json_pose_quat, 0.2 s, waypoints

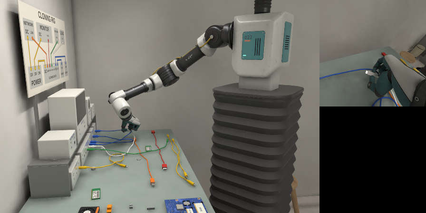R 174 -628 41, -6 -41 -91, -100 5 5, 2, tips 18 34 106, 19 57 108, 6 45 63, -10 43 57, -22 42 51. Base. Camera 1101 370 470, -75 -62 -21, -64 77 0
{"arm": {"position": [0.174, -0.628, 0.041], "rotation": [0.167, 0.677, -0.705, 0.128], "gripper": 0.002, "thumb": [0.018, 0.034, 0.106], "index": [0.019, 0.057, 0.108], "middle": [0.006, 0.045, 0.063], "ring": [-0.010, 0.043, 0.057], "little": [-0.022, 0.042, 0.051]}, "base": [0.000, 0.000, 0.000]}

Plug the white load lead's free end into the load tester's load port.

{"arm": {"position": [0.146, -0.615, 0.061], "rotation": [0.165, 0.721, -0.654, 0.155], "gripper": 0.000, "thumb": [0.018, 0.040, 0.104], "index": [0.020, 0.052, 0.105], "ring": [-0.011, 0.042, 0.056], "little": [-0.021, 0.041, 0.051]}}
